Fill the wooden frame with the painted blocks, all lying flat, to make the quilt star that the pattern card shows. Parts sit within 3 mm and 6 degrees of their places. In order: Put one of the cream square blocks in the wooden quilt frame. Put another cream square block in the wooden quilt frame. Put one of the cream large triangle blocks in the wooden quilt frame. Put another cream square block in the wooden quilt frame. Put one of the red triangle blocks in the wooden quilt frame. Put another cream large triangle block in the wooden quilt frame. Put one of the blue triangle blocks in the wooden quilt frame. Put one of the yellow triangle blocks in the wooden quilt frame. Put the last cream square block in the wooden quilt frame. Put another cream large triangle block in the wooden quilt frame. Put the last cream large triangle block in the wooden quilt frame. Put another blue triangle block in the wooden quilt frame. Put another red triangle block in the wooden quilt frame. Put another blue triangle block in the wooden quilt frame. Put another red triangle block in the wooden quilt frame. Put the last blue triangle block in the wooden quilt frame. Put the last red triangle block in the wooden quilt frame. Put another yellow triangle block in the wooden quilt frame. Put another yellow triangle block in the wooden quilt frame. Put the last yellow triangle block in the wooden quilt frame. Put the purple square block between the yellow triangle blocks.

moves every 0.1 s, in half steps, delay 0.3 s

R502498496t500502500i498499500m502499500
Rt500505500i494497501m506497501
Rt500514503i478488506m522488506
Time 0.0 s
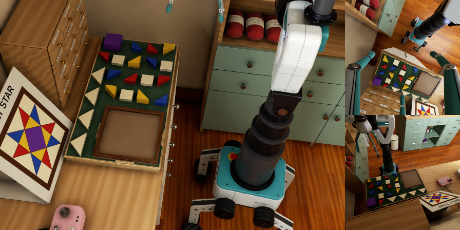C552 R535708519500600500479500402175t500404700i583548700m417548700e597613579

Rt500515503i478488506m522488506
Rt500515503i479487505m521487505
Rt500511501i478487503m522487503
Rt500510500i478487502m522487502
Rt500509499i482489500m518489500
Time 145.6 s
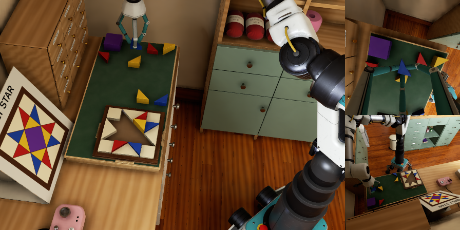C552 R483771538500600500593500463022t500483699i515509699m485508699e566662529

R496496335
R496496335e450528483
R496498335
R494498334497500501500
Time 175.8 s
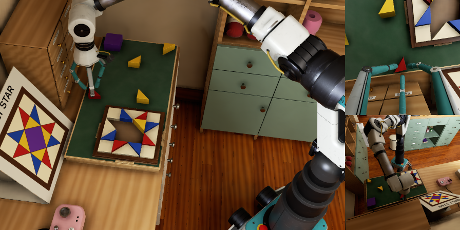C552 R448777486500600500429500429033t500477699i520511700m480511699e531669505

hold
R507496499
R509494500
hold
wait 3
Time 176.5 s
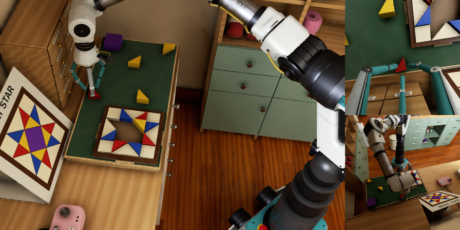C552 R449777486500600500429500429033t500477699i520511700m480511699e531669505

R506510501
R506522501
R506528501
R505526503
hold
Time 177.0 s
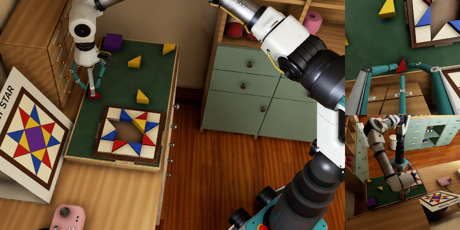C552 R449777486500600500429500429033t500477699i520511700m480511699e531669505

R506506501
hold
R505498498
hold
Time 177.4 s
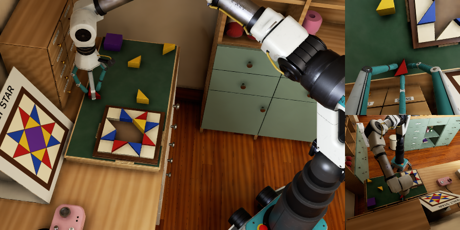C552 R449782486500600500429500429033t500477699i520511700m480511699e530671505

hold
Rt500503500i497498500m502499500
Rt500505500i495497500m504498500
Rt500505500m504498500
Rt500501500i499499500m501500500
Rt500504499i494496498m506497498
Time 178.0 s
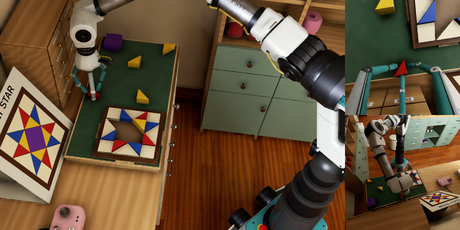C552 R449782486500600500429500429032t500478699i519511700m480511699e530672505

Rt500508497i489494496m511494496
R504492500
R504474500t500508497
R507454499500498500500i490493496m509494497
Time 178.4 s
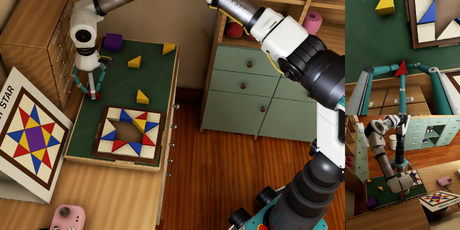C552 R449782486500600500429500429023t500482699i515509699m484509699e530672505

R510442494500486500500t500507498
R515444487502468501500
R522458477500436500500
R531474468500408500500
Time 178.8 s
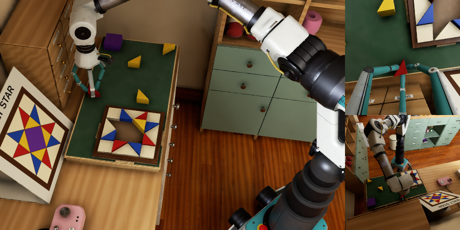C552 R449778486500600500430500429022t500483698i514509699m484509699e531670505

R534484461500388500500e511516519
R538490456500380500500
R539490454500376500500
R538490456500374500500
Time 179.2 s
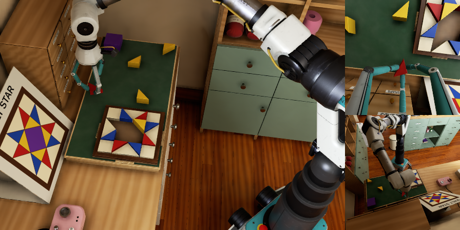C552 R452773482500600500458500409022t500483699i514509699m484509699e533667506

R538490456500374500500
R538492456500374500500
R537492455500374500500
R537490455500374500500
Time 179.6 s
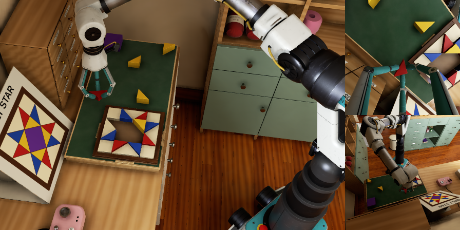C552 R458771475500600500532500405022t500483699i514509699m484509699e536669510

R537490454500374500500
R539490454500374500500
R537492454500374500500
R537494455500374500500
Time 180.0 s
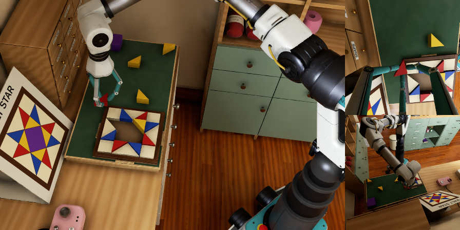C552 R463771468500600500584500446022t500483699i514509699m484509699e537670511

R537496455500374500500
R536500457500376500500
R531504462499394502500i491493497m509494497
R525508470498416499500
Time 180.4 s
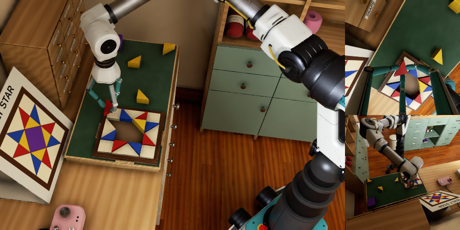C552 R467770462500600500600500503022t500483699i514509699m484509699e537671512

R517508482498446499500
hold
hold
hold
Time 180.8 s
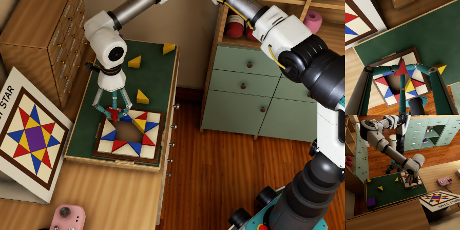C552 R472771456500600500583500556022t500483699i514508699m484509699e537673513

hold
hold
hold
hold
hold
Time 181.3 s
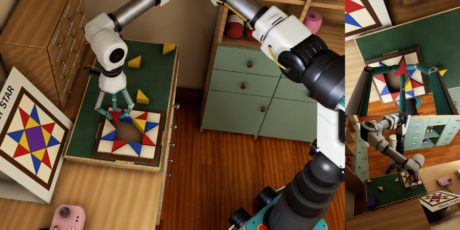C552 R472772455500600500578500562022t500483699i514508699m484509699e537675513

R502496501
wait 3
R502510501502502501500
R502522501
R502532501
R502532501499502502500
R502528501
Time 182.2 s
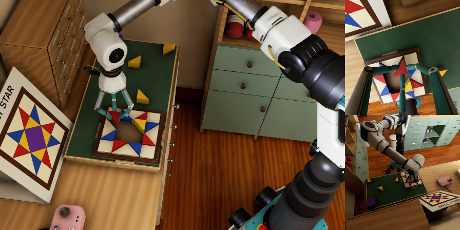C552 R472773455500600500579499562022t500483699i514508699m484509699e536675512

R502522501
R499514502
R499508502
R499502502
